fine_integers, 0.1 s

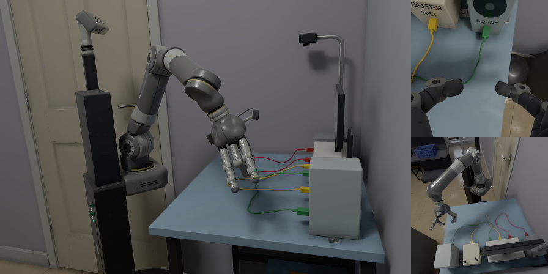R 204 -628 165, 36 -28 -89, -66 -75 -3, 48, tips 0 -37 158, 30 125 157, 0 34 160, -30 125 156. Camera -352 -1401 505, 46 86 -24, 87 -48 -6
20439,-62802,16522,27323,-10422,6782,4768,0,-3663,15802,3034,12501,15675,0,3435,16005,-3034,12532,15645

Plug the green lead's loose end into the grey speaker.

done
